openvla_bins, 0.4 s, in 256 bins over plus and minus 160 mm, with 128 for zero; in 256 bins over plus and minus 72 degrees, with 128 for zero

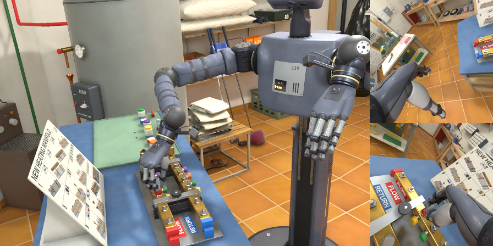R -85 195 1101, 5 95 31, -69 26 -68, 8, tips 15 36 124, 25 58 126, 6 59 125, -10 43 56, -22 42 51. L 319 47 816, 8 92 38, 70 -32 64, 96, tips 15 12 123, 21 -106 124, 4 -106 125, -13 -107 122, -28 -104 102. Base. Camera 682, -8 -92 -38

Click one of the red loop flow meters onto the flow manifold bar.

128 127 127 128 128 128 24 126 110 134 130 137 131 129 137 131 128 128 128 128 128 128 128 128 128 128 128 128 255 128 128 128 128 128 128 128 128 128 128 128 128 128 128 128 128 128 128
